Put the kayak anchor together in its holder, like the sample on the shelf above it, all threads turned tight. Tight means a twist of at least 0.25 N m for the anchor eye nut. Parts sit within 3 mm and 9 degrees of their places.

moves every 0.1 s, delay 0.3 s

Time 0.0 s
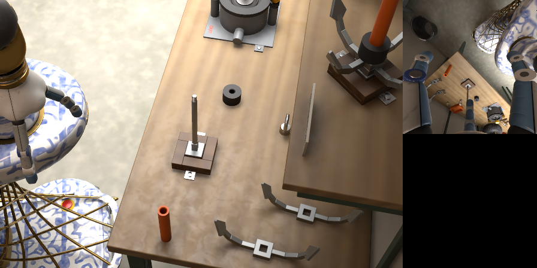C554 R434694391500600500487501599142t500418647i571541647m429541647e379636451

hold
R505504499500501500500t500506500i495497500m505497500
R512510498500502500500t500512500i490494500m510494500
R521517497500504500500i490494500m510494500
R529524496500506500500t500509499i491495499m509495499
R535529495500509500500t500506500i491495500m509495500
R538532495500511500500t500506500i490495500m510495500
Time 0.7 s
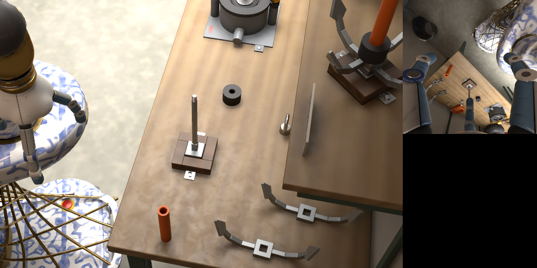C554 R439698390500600500490500600127t500428647i562536647m438536647e384636450

R539532495500513499500t500506500i490494500m510494500
R540532494499515499500t500507500i490494500m510494500
R541532494499517499500t500507500i490494500m510494500
R542532494499518499500t500508500i490494500m510494500
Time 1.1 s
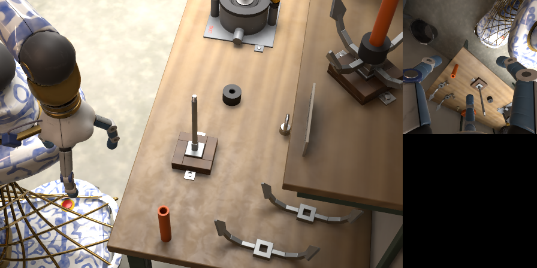C554 R455711388499600501506500600105t500436647i551530647m449530647e400636446

R541531494500520499500t500508500i490494500m510494500
R541530494500522499500t500509500i490494500m510494500
R537528496499523499500t500509500i489494500m511494500
R531524499499523499500t500509500i489494500m511494500
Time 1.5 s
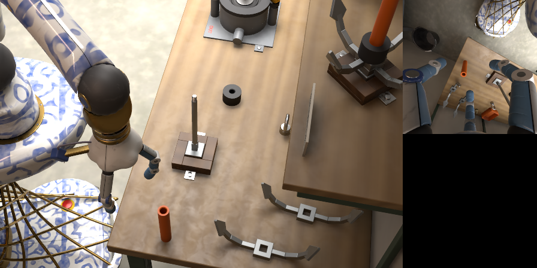C554 R472725386499600501532500595082t500445647i540523647m460523647e418640442

R521520500500517499500t500512500i494497500m506497500
R512518499500508499500t500512500i495497500m505497500
R505513498t500512500i497498500m503498500
Rt500501499i497498499m503498499
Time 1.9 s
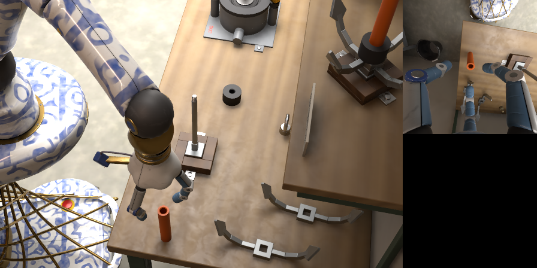C554 R485736385499600501560500580057t500457647i528516647m472516647e432646439

Rt500506498i489494496m511494496
Rt500503500i499500500m501500500
R500500500
Rt500503501
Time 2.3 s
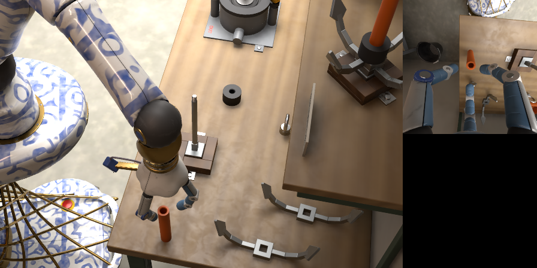C554 R486739384500600500561500579046t500465646i525515646m475515646e434647439

Rt500501501i503501501m497501501
R499506501t500502500i501500500m499500500
R498515502t500501500
R498522502
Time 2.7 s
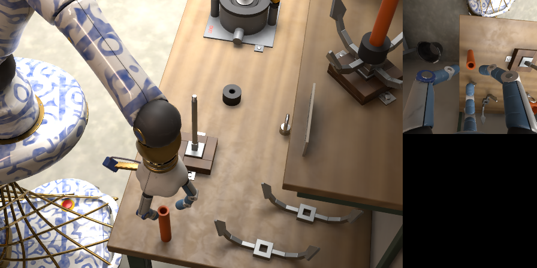C554 R486739384500600500561500579042t500470647i525515647m475515647e434647439

R498525501
R499527501
R500528501t500501500
R500526500t500505500i496498500m504498500
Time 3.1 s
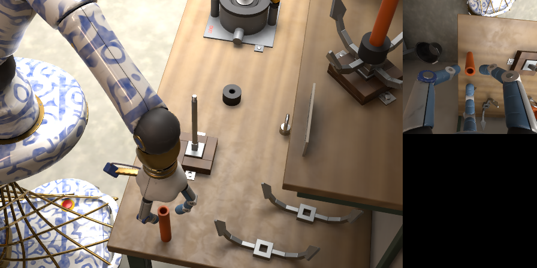C554 R486746385500600500561500579041t500471647i525514647m475514647e435648438

R500522500t500505500
R500515500t500505500i496498500m504498500
R500506500t500505500i496497500m504497500
Rt500505500i496497500m504497500
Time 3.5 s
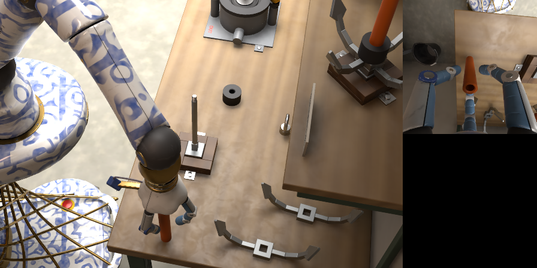C554 R485758385499600500561500579038t500474647i524514647m476514647e439651436

Rt500505500i496497500m504497500
R500500500t500505500i496498500m504498500
Rt500505500i496498500m505498500
Rt500503500i495498500m505498500
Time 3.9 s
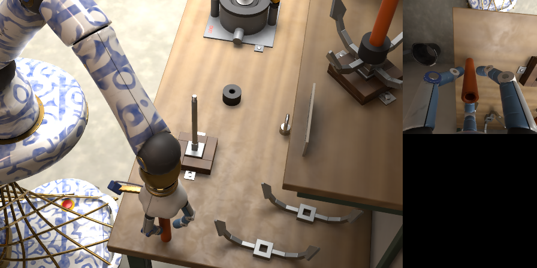C554 R485761385500600500561500579025t500480647i518510647m482510647e441652435

Rt500499500i500500499m502499500
Rt500506497i492496496m507496496
Rt500512494i486492492m513492492
Rt500516492i482489489m517490489
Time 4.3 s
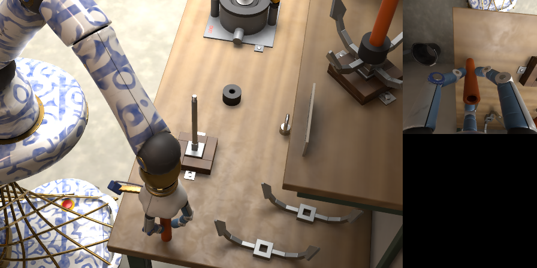C554 R485761385500600500561500579020t500483647i516509647m484509647e441652435

Rt500514493
Ri483490490
R499494501499501499500m516491491
R499485502499502499500
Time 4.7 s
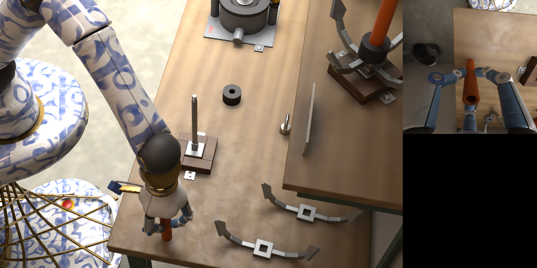C554 R485761385500600500561500579017t500485646i515509646m486508646e441652435

R495481514500508500500
R491482530500516500500e483485524
R488485543500523500500
R489488550500527500500
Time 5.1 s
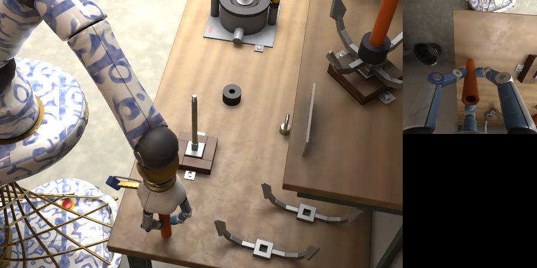C554 R485756388501600500565500576017t500485646i515509646m486508646e437649438

R492490552501529501500
R495492553501530501500
R499494551501531501500i484489491m516492491
R502496549501531500500
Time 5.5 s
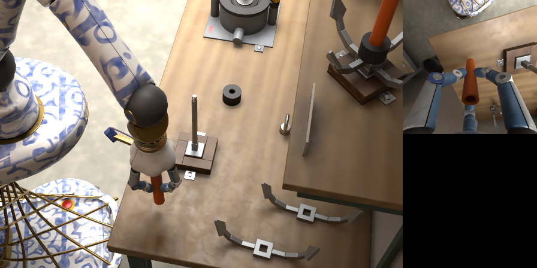C554 R480751405501600499586499551017t500485646i515509646m486508646e429643448

R505498549501530500500
R507499548501530500500
R510501548501531501500
R513502547501531500500
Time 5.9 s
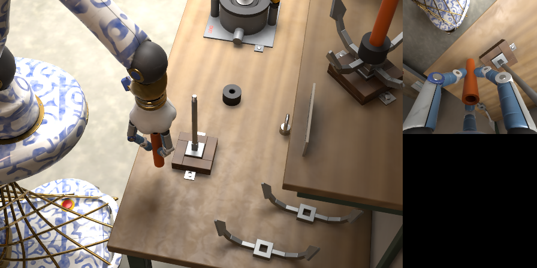C554 R480748429501600499600499502017t500485646i515509646m486508646e418639456

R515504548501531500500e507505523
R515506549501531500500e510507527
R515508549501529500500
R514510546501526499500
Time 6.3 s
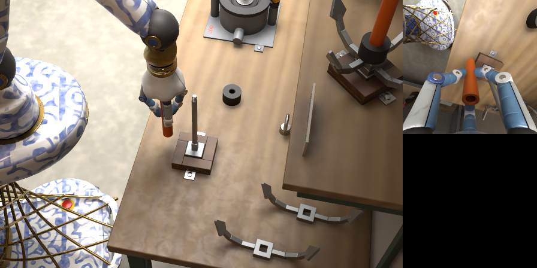C554 R485749450500600499590499457017t500485646i515509646m486508646e420640464

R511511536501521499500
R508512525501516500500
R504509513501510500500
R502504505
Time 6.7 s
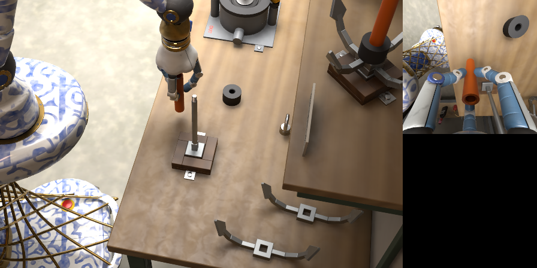C554 R491754469500600499567499426017t500485646i515509646m486508646e424644475

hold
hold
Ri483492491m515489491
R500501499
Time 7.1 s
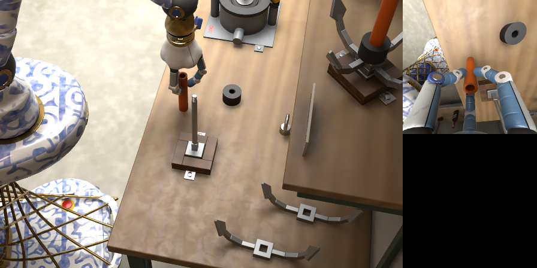C554 R492756473500600500561500420017t500485646i516507646m486509646e426646478

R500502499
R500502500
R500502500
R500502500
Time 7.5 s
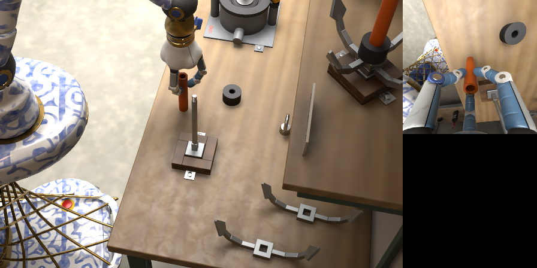C554 R492756472500600500561500420016t500485646i516507646m486508646e426646478

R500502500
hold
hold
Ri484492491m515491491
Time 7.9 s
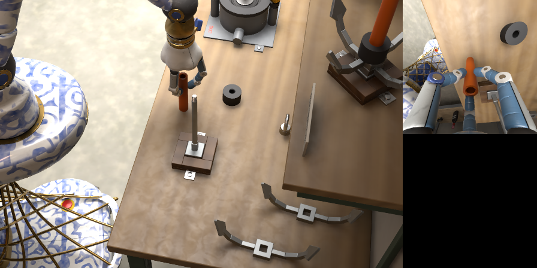C554 R492757472500600500561500420016t500485646i515508646m486508646e427646478

Rt500506497i492496496m507495496
R500499500t500499500i500500501m500500501
Ri501500500m499500500
Rt500499500i502501500m499501500
Rt500498499i502501499m499501499
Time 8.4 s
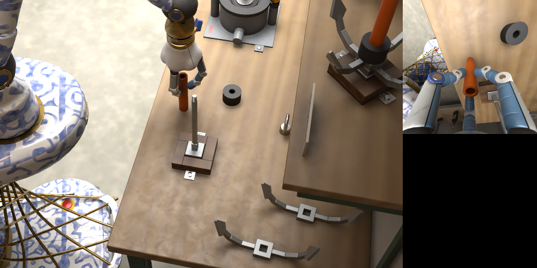C554 R492758472500600500561500421017t500484646i516508646m485508646e427646478

Rt500497499i503502499m498502499
Rt500490500i507505500m492505500
Rt500490501
Rm493504501
hold
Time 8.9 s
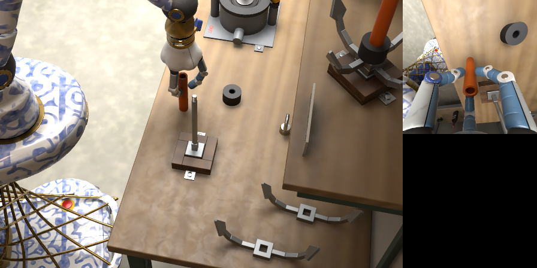C554 R492757473500600500561500421024t500481646i519510646m483509646e427646478

Ri501501500
R500498500
R500496500
R499489500m500501500
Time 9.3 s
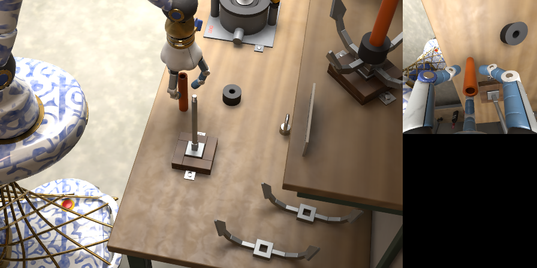C554 R492757473500600500561500421040t500472647i524514646m475514647e427646478

R499480499
R500468499
R500457500500501500500t500501500m501500500
R502448498499506498500
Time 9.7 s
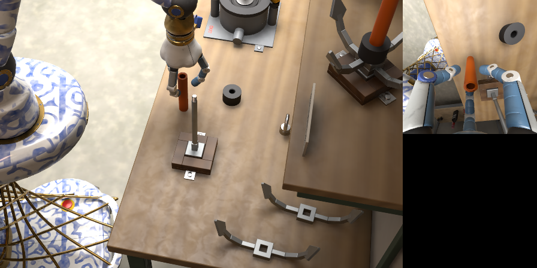C554 R492754473501600500561500421041t500471647i525514646m475514647e425645478

R504445495498512496500
R512451487498519493500
R521459479499526491500
R527470471500529489500e499500499
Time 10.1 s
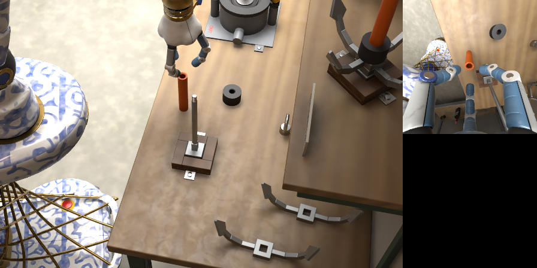C554 R493732472504600499554497416040t500472647i525514646m476514647e414640470

R528480465501530488500
R527487462502530488500
R526490459503530487500
R525494457504530486500
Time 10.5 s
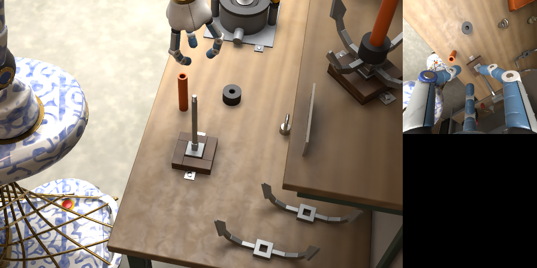C554 R504718460518598495515492401040t500472647i525514646m476514647e413639468

R523496455505529485500
R521500452506528485500
R520504449508528485500
R518508450508526486500
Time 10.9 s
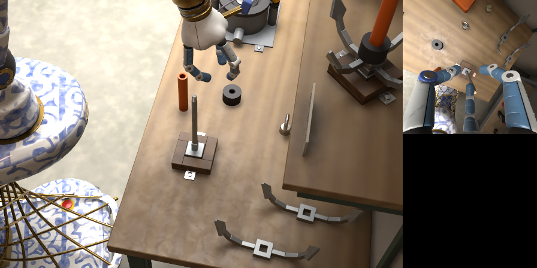C554 R514715444532594491475499403040t500472647i525514646m476514647e416640468

R516511453508522487500
R512511462506517489500
R507509473505513492500
R503505486503507495500
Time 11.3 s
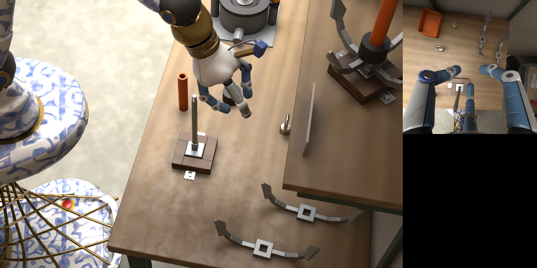C554 R523717421547587486439521423040t500472647i525514646m476514647e424642466

R501502495
hold
hold
B498502500
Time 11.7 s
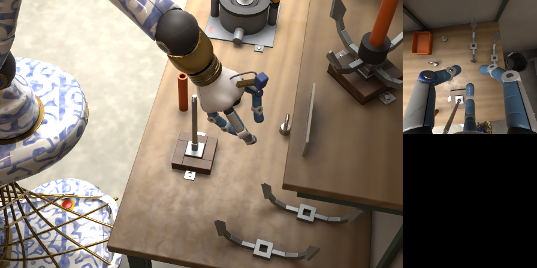C554 R525719413552584485433529432040t500472647i525514646m476514647e427643464

B490506500
B480512500
B475515500
B477514500
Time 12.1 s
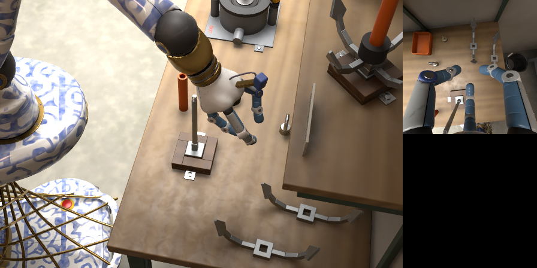C554 R524720414551584485433529432040t500472647i525514646m476514647e425643465

B486509500
R501501499
hold
hold
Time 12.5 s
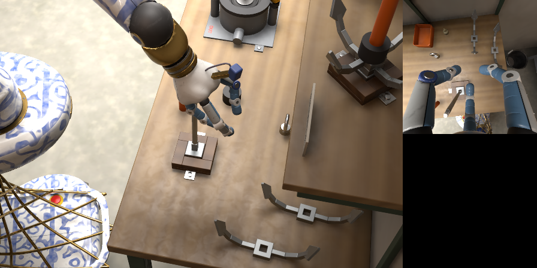C554 R514719419552584485433529432040t500472647i525514646m476514647e416643468

hold
hold
hold
R497507491502503498500
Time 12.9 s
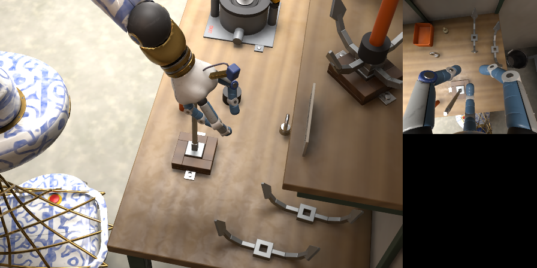C554 R514720419552584485433529432040t500472647i525514646m476514647e415643469

R495515482504508495500
R493522473508514491500
R492526469511518487500
R491527467513521484500
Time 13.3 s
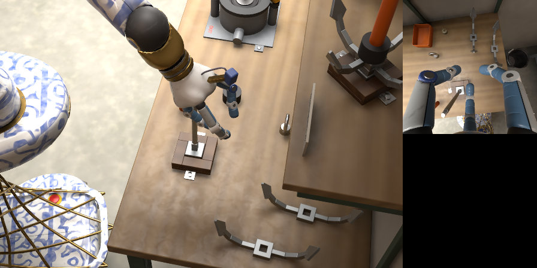C554 R513722416553583485431532435040t500472647i525514646m476514647e415643468

R491526468515522483500
R491526469516522483500
R492526469516521483500e517509480
R495527470516519483500e527516486
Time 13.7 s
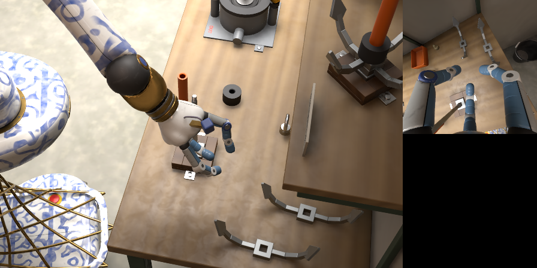C554 R510734402565574482425558468040t500472647i525515646m476514647e417643456

R497528471515517484500
R499526477512513487500
R502521486509509491500
R502513494505505495500
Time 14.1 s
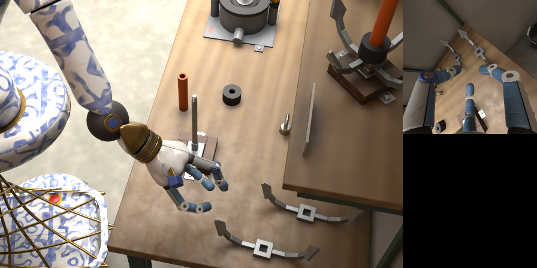C554 R507747389575563478436577505040t500472647i525515646m476514647e426649448

hold
hold
hold
hold
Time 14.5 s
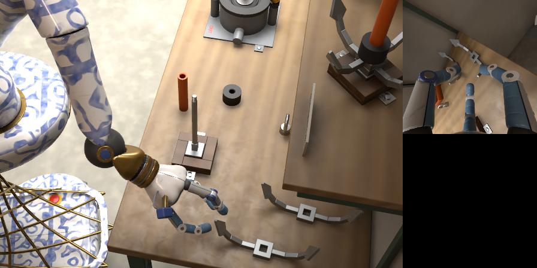C554 R508753385578558477444581517040t500472647i525515646m476514647e433654445

R499508501
R499516501
R502519501499501500500
R504518500
R505516499
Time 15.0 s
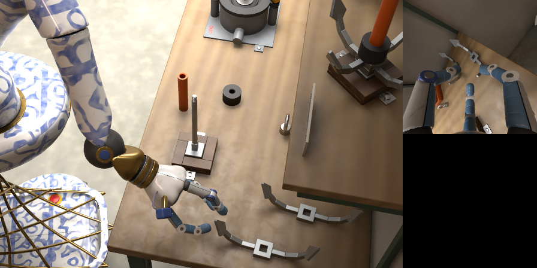C554 R508754386578558477444581517040t500472647i525515646m476514647e434654445

R506515498t500503500i498499500m502498500
R507515498t500505500i496498500m504497500
R507514498t500505500m504497500
R504508499t500505500i496498500m504497500
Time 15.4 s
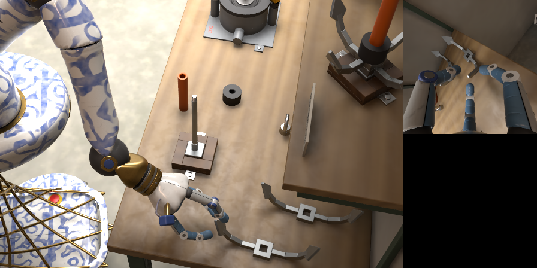C554 R509762385578558476444581517040t500472647i525515646m476514647e440660445

Rt500505500i496497500m504497500
Rt500505500m504497500
Rt500505500i496497500m505498500
Rt500505500i496498500m505498500
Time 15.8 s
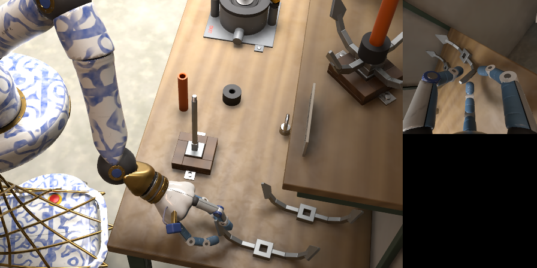C554 R512767385578558476444581517029t500478647i521512646m480511647e444665444

Rt500505500i496498500m501500500
Rt500505500i496498500
Rt500505500i501500500
Rt500505497i494496497m508495496
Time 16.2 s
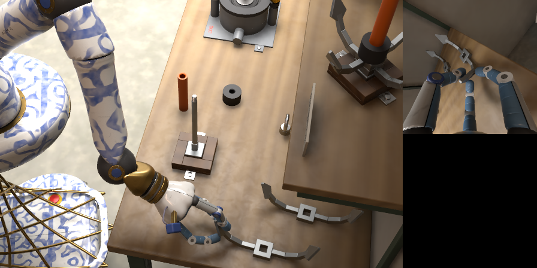C554 R512767385578558476444581517020t500484647i517510647m484509647e444665444

Rt500510494i487492493m515490492
Rt500514491i481488489m520487488
Ri486490491m514489491
Rt500510495i491493495m506493497
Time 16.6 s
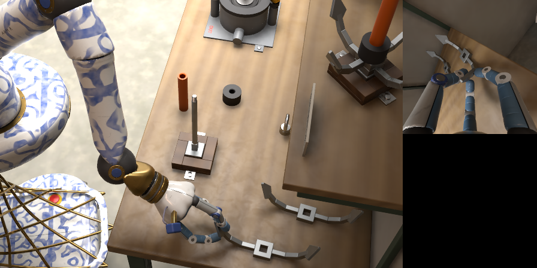C554 R512767385578558476444581517014t500488647i514509646m486509646e444665444

Ri492492495
Rm505492497
hold
hold
hold
